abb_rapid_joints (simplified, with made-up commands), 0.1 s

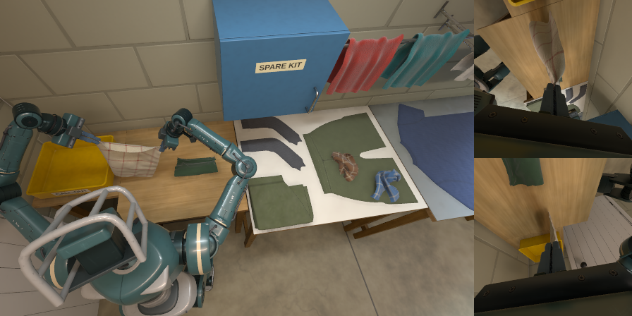R joints 102 34 -74 88 -58 84 -35, 460 -48 283, -9 58 -81, -99 -10 4, 2. L joints 118 45 -73 86 120 -101 119, 447 172 389, 15 -42 -90, 87 -37 32, 2. Torso joints 322. Base. Camera -57 -311 1080, 48 -6 -87, -9 -100 2
T_ROB_R: MoveAbsJ [101.6,34.4,-74.5,88.0,-57.6,84.5,-34.5], v10, fine, tool0;
T_ROB_R: g_MoveTo 1.7;
T_ROB_L: MoveAbsJ [117.9,44.8,-73.2,86.1,119.6,-101.0,118.9], v10, fine, tool0;
T_ROB_L: g_MoveTo 2.4;
Set_torso [321.9];
Set_base [0.0,0.0,0.0];

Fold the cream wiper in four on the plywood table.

T_ROB_R: MoveAbsJ [105.9,33.8,-75.9,87.9,-58.8,89.7,-31.6], v200, fine, tool0;
T_ROB_R: g_MoveTo 0.0;
T_ROB_L: MoveAbsJ [115.5,46.7,-73.2,87.4,122.9,-98.9,125.4], v100, fine, tool0;
T_ROB_L: g_MoveTo 0.0;
Set_base [0.0,0.2,0.0];
